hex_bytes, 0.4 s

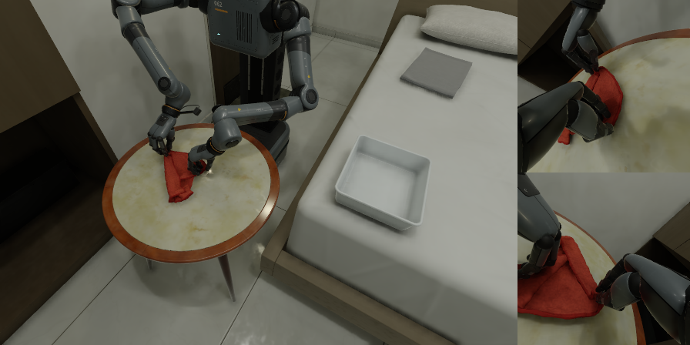R -324 686 667, -10 98 -18, -48 -20 -85, 0, tips 16 38 124, 24 51 125, 6 50 125, -13 48 121. L -183 718 622, -3 100 1, 100 3 -10, 10, tips 17 -32 124, 24 -58 125, 6 -60 125, -14 -59 121. Camera 1285, 3 77 64, 100 -3 0

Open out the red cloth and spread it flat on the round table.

800800800800800800FFF80080080080080080080080080080080080080784580A800800800FF47FA7AC8037F885D7F780084C80180885D802
